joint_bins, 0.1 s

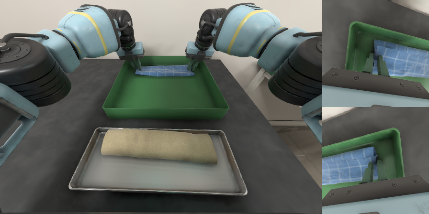R joints 138 10 -100 35 -77 77 24, 771 -156 29, 26 12 -96, 2 -99 -12, 13. L joints 137 4 -100 29 -78 77 23, 774 122 27, 26 -12 -96, -3 -99 12, 13. Torso joints 218. Base. Head 0 49. Camera 250 0 312, 66 0 -75, 0 -100 0

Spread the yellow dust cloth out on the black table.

129 128 126 128 126 129 129 30 129 129 127 130 126 129 129 30 128 128 128 128 128 128
